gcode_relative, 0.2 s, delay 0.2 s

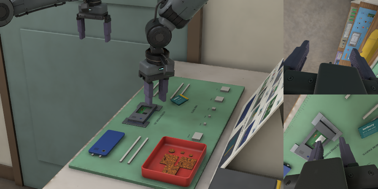R 198 -319 52, 2 5 -100, 79 -61 -2, 38. L 463 17 126, 0 0 -100, 0 -100 0, 94. Base. Camera -965 -754 661, 83 34 -43, 37 -93 -2

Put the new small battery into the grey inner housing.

T1 G91 G1 X15.0 Y-10.4 Z-0.4 A0.3 B-2.8 C20.0 S38.1
